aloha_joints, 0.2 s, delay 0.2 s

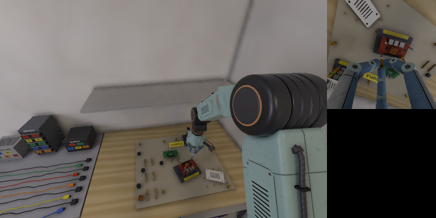R joints 5 25 107 1 44 -95, 472 -41 143, 0 0 -100, 1 100 0, 9, tips 0 -12 146, 11 6 146, -10 6 146. Torso joints 313. Base. Camera 56 195 734, 81 -14 -56, -17 -99 0
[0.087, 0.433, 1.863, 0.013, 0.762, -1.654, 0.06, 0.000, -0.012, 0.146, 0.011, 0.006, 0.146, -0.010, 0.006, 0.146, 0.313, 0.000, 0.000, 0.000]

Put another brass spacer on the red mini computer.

[0.087, 0.441, 1.870, 0.013, 0.738, -1.659, 0.00, 0.000, -0.009, 0.145, 0.008, 0.004, 0.144, -0.007, 0.003, 0.144, 0.313, 0.000, 0.000, 0.000]
